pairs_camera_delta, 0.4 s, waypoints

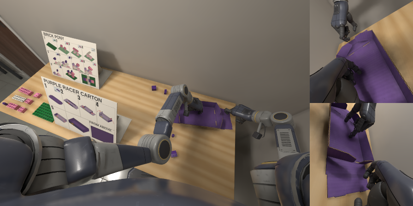R 465 86 735, 8 33 94, -72 -63 28, 31, tips 15 15 107, 16 79 108, 6 43 74, -10 40 66, -22 39 59. L 237 63 759, 1 51 86, -100 1 1, 49, tips 16 -3 124, 16 -89 126, 6 -44 73, -10 -41 65, -22 -39 59. Base. Camera 1478, 0 -52 -86

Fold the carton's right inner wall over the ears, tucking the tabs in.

R: position x=+1 y=-1 z=+3 rotation rx=-0.2 ry=+0.0 rz=+0.0 grip=-1 thumb thumb_x=+0 thumb_y=+0 thumb_z=+0 index index_x=+0 index_y=+0 index_z=+0 middle middle_x=+0 middle_y=+0 middle_z=-1 ring ring_x=+0 ring_y=+0 ring_z=-1 little little_x=+0 little_y=+0 little_z=+0 | L: position x=-4 y=+9 z=+13 rotation rx=-0.2 ry=-0.6 rz=+0.3 grip=+3 thumb thumb_x=-1 thumb_y=+1 thumb_z=+0 index index_x=-1 index_y=-3 index_z=+0 middle middle_x=+0 middle_y=+0 middle_z=+0 little little_x=+0 little_y=+0 little_z=+0 | base forward=+0 left=+0 turn_left=+0.0
